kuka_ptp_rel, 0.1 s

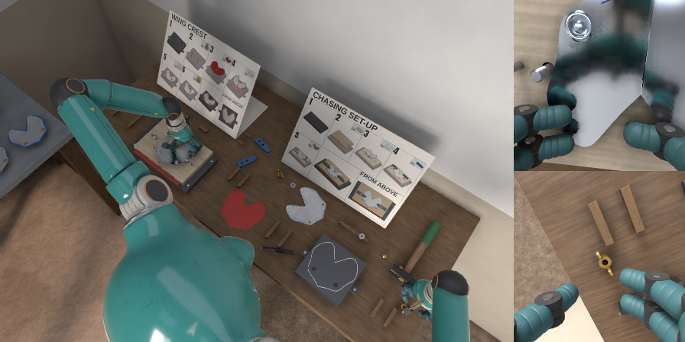R joints 89 80 -82 98 97 -78 -47, 479 -350 109, 0 0 -100, 11 99 0, 34, tips 0 -26 145, 12 25 146, -12 25 146. L joints 61 121 -87 124 -84 46 124, 256 499 44, 4 -2 -100, -31 95 -3, 36, tips 0 26 130, 12 -28 131, -12 -26 131. Torso joints 468. Base. Camera 32 -259 1266, 26 39 -88, 80 -60 -2

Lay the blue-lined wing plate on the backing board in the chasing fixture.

R: GRIP(34.1)
L: PTP_REL {A1 0.20, A2 0.59, A3 0.39, A4 0.23, A5 0.59, A6 0.54, A7 -0.41}
L: GRIP(36.4)
